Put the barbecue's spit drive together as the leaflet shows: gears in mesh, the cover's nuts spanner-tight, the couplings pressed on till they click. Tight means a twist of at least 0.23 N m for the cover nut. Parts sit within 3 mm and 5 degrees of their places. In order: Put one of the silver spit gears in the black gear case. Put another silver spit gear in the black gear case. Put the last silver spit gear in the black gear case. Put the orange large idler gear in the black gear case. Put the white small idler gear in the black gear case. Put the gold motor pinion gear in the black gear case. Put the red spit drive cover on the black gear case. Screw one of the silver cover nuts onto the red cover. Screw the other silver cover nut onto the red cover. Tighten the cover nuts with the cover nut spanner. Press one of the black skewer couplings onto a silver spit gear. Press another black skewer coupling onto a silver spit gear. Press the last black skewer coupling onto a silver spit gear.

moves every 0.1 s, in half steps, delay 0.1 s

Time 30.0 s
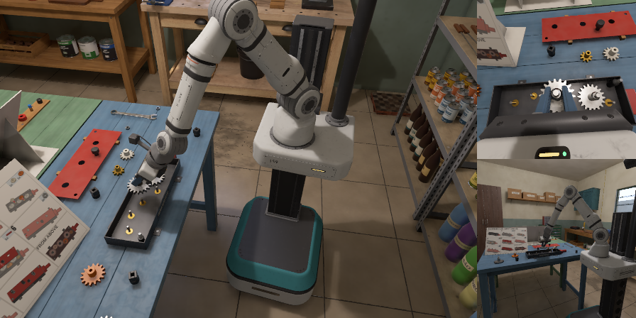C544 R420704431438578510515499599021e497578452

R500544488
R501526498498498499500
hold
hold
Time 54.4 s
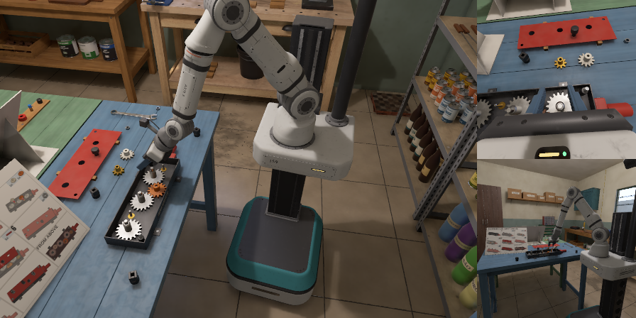C544 R416704463436575514522501598043e492576469

R432496597501530498500
R434496593502530497500
R444500581501526498500
R462514556499518497500
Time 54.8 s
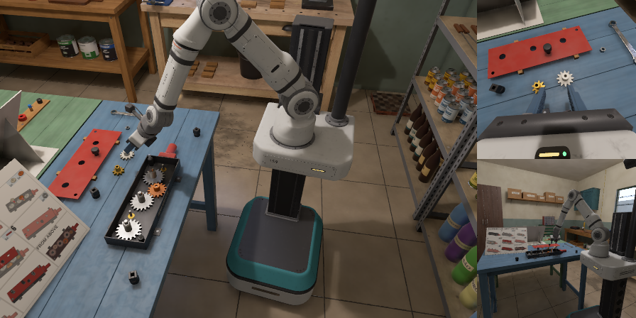C544 R402703482442577527542500591043e486580476

R480524532500510500500
hold
hold
R500498500
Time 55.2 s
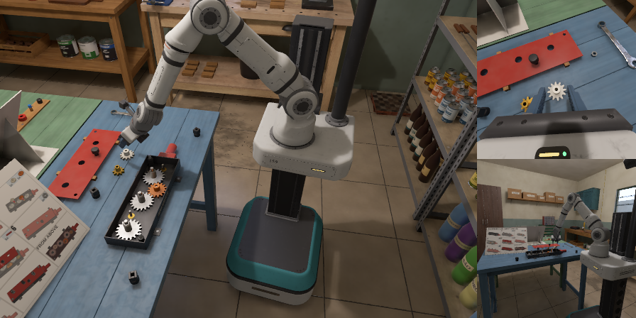C544 R398706487444577530547500588043e482583477

hold
hold
R493516503
R487536506
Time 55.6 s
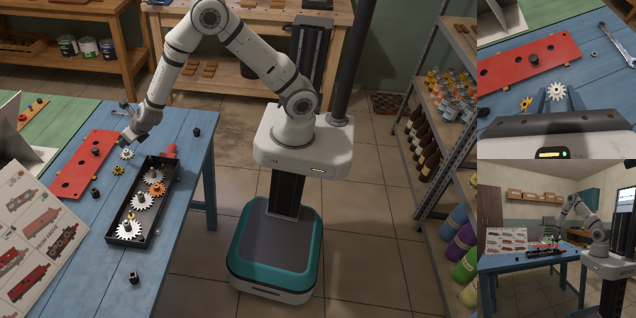C544 R398706488444577530547500588043e481584477

R481550507
R481550507
R487544506
R490538505
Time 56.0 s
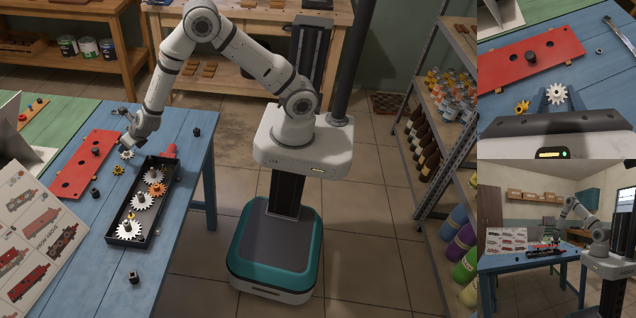C544 R395715489444577530547500588043e475591477

R493524503
R497510501
hold
R501500498500500500466
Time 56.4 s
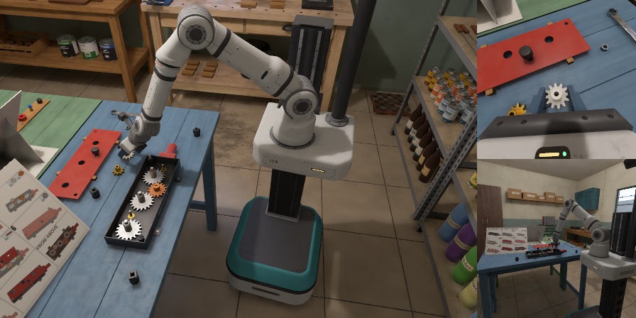C544 R394720490444577530547500588043e473594478

hold
hold
hold
hold
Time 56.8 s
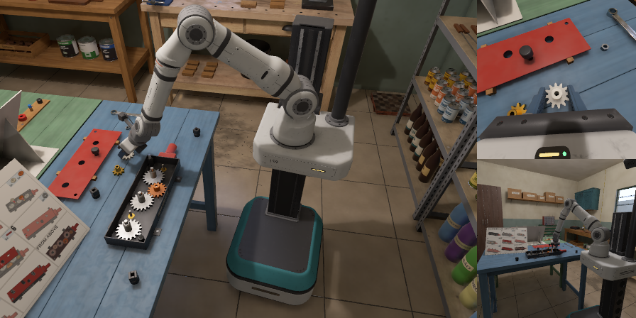C544 R394720489444577530547500588042e473594477

hold
hold
hold
hold
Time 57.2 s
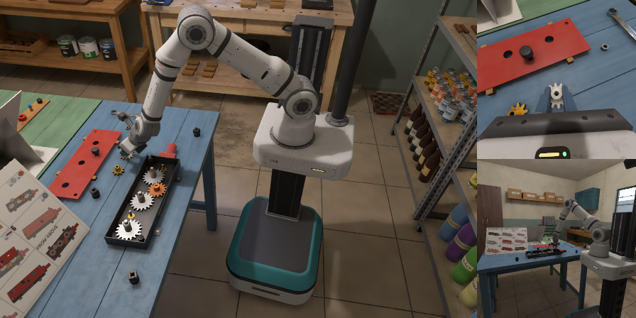C544 R394720489444577530547500588021e473594477

hold
R500476500
R500448500
R501422498
R505414489500498500500
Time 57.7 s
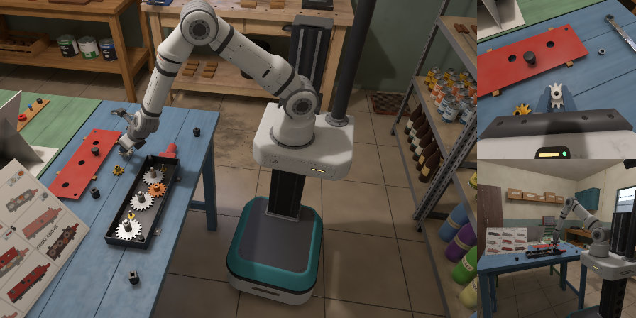C544 R394711489444577530547500588021e477588478

R511426460500494500500
R520448427500488500500
R526474403500484500500
R527490389500482500500
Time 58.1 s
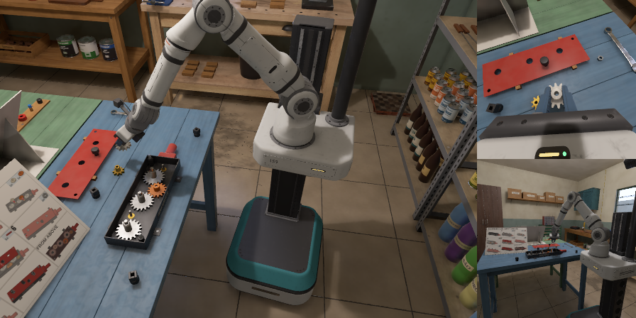C544 R397700477441577526541500591021e486580473

R529500386500482500500
R531500384500482500500
R532500385500482500500
R532500385500482500500
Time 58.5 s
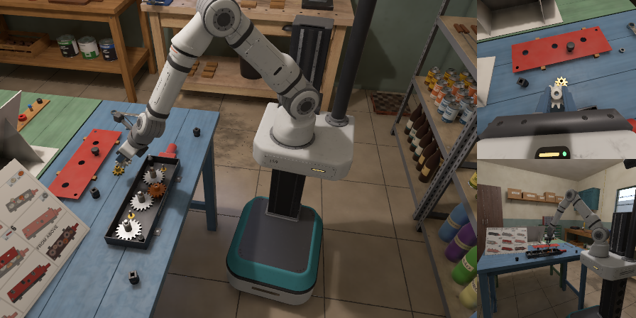C544 R403700454438576519529500596021e490579463

R531500387500482500500
R529500386498482499500
R529500386498482499500
R529504391500482500500
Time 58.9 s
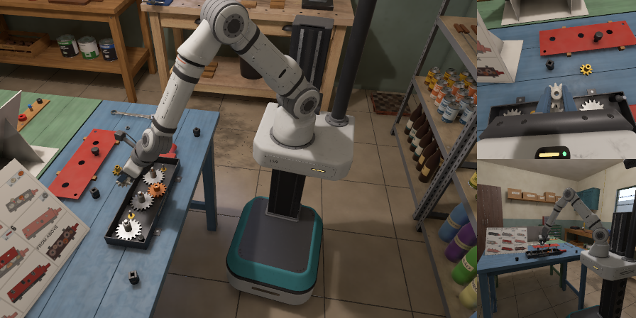C544 R410700431437577511517500598021e494580453

R524520409500484500500
R519538432500488500500
R510548461
R503546483
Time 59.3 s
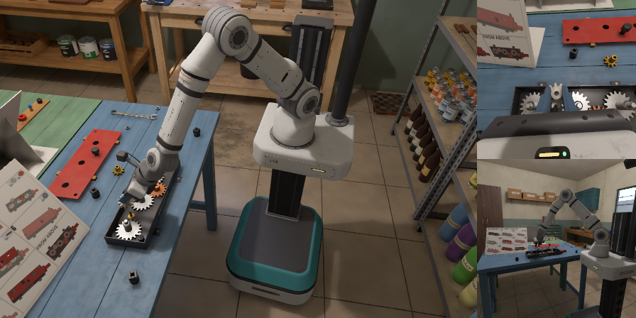C544 R414706416436577507509499600021e494584444

R499530497
hold
hold
hold
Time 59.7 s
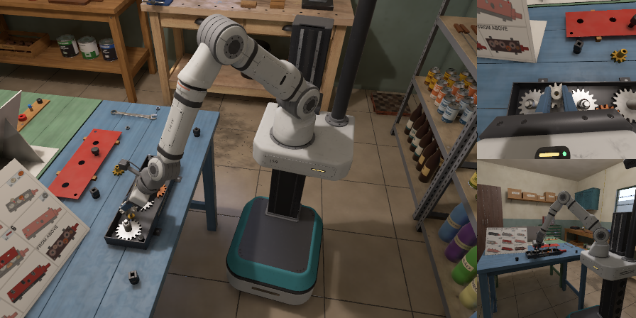C544 R414710416436577506509500600021e492587443

hold
R502502501498498499500
R503506499
R503508499
R501510498
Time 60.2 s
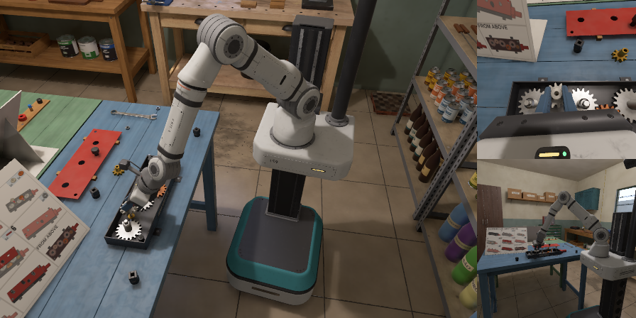C544 R414711416436577505508500600021e492587443

R501510498
R500510500
R500510500
R500512500
